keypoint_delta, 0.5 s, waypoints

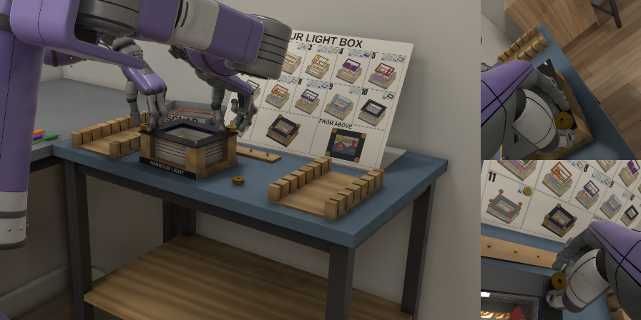R -10 413 1384, 0 100 -1, 86 0 52, 28, tips 15 26 124, 24 68 125, 6 69 125, -9 41 59. L -199 413 1382, -1 100 1, -79 -1 61, 26, tips 15 -27 124, 24 -68 125, 6 -68 125, -10 -42 58. Base. Camera 503, 1 34 94, 100 -2 0

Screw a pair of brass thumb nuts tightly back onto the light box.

R499500499541499482458500514t500505499i500495500m500496500r500499506 L500499500500501456504499541t500497501i500503501m500503500r500501507
